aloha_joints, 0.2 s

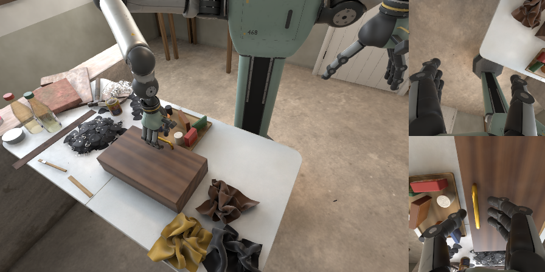R joints 114 56 -127 109 -69 7 158, 489 -339 122, 0 1 -100, 95 -31 0, 39, tips 0 -29 145, 23 28 146, 0 28 146, -23 28 146. L joints 158 37 -130 117 -75 48 -113, 429 228 407, 0 0 -100, 0 -100 0, 126, tips 0 76 145, 23 -74 147, 0 -74 147, -23 -74 147. Torso joints 683. Base. Camera 978 -32 729, -65 -18 -74, -22 97 -4
[2.756, 0.652, -2.275, 2.049, -1.308, 0.831, -1.966, 1.00, 0.000, 0.076, 0.145, 0.023, -0.074, 0.147, 0.000, -0.074, 0.147, -0.023, -0.074, 0.147, 1.985, 0.973, -2.223, 1.901, -1.201, 0.119, 2.764, 0.31, 0.000, -0.029, 0.145, 0.023, 0.028, 0.146, 0.000, 0.028, 0.146, -0.023, 0.028, 0.146, 0.683, 0.000, 0.000, 0.000]

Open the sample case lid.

[2.756, 0.653, -2.275, 2.051, -1.308, 0.830, -1.965, 1.00, 0.000, 0.076, 0.145, 0.023, -0.074, 0.147, 0.000, -0.074, 0.147, -0.023, -0.074, 0.147, 1.950, 0.982, -2.189, 1.898, -1.211, 0.101, 2.759, 0.31, 0.000, -0.029, 0.144, 0.023, 0.028, 0.146, 0.000, 0.028, 0.146, -0.023, 0.028, 0.146, 0.684, 0.000, 0.000, 0.000]
